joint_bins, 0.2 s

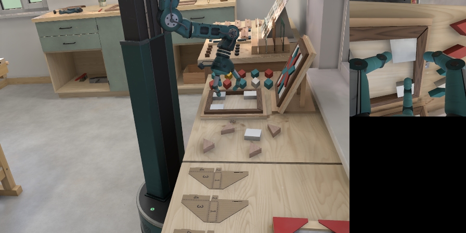R joints -46 -16 92 -13 -102 -37, 184 116 57, -7 21 -98, 14 97 20, 71, tips 0 -44 152, 38 22 153, -37 22 152. Torso joints 836. Base. Camera 845 -1175 635, -54 73 -43, 83 55 -11

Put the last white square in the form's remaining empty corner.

128 128 129 128 127 128 121 128 128 128 128 128 128 128 128 128 128 128 128 128
